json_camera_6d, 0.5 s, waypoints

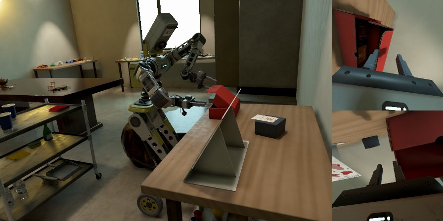R 231 -40 1525, 92 9 -37, 38 -29 88, 30. L 315 -172 1656, 89 38 -27, 24 -87 -42, 50. Base. Camera 537, -8 -95 -30
{"right": {"position": [0.231, -0.040, 1.525], "rotation": [0.030, 0.951, 0.307, 0.384, -0.294, 0.875], "gripper": 0.030}, "left": {"position": [0.315, -0.172, 1.656], "rotation": [0.389, -0.306, 0.869, 0.245, -0.875, -0.418], "gripper": 0.050}, "base": [0.000, 0.000, 0.000]}

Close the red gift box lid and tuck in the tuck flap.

{"right": {"position": [0.259, -0.048, 1.544], "rotation": [0.002, 0.951, 0.309, 0.377, -0.287, 0.881], "gripper": 0.030}, "left": {"position": [0.317, -0.178, 1.653], "rotation": [0.389, -0.306, 0.869, 0.244, -0.875, -0.417], "gripper": 0.050}, "base": [0.000, 0.000, 0.000]}
